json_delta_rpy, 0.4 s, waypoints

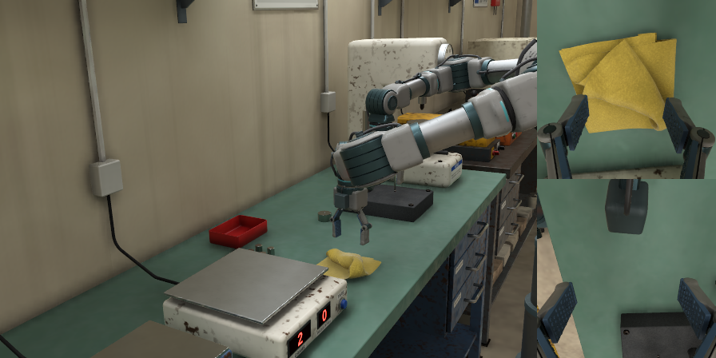R 466 -43 190, 0 0 -100, 100 2 0, 96. L 480 118 81, 0 -1 -100, -99 17 -1, 74. Base. Camera -111 1337 622, 55 -79 -27, -83 -56 -4

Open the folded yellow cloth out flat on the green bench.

{"right": {"position": {"x": -0.2, "y": 0.1, "z": -0.1}, "rotation": {"roll": 0.0, "pitch": 0.0, "yaw": -0.5}}, "left": {"position": {"x": -0.1, "y": 0.2, "z": 0.1}, "rotation": {"roll": -0.2, "pitch": -0.1, "yaw": 0.0}, "grip": 0.74}, "base": {"forward": 0.0, "left": -0.6, "turn_left": 0.0}}
